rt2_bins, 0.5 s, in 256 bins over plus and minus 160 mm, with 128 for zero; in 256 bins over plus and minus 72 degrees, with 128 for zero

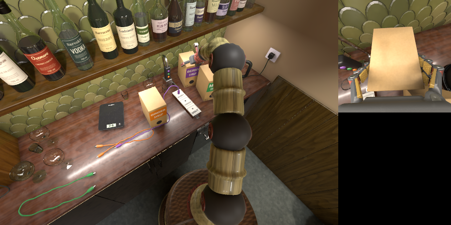R 908 -263 170, 65 0 -76, 0 -100 0, 113. Base. Camera 52 161 921, 53 -16 -83, -29 -96 0

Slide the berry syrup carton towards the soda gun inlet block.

0 124 135 119 126 125 124 48 128 128 128
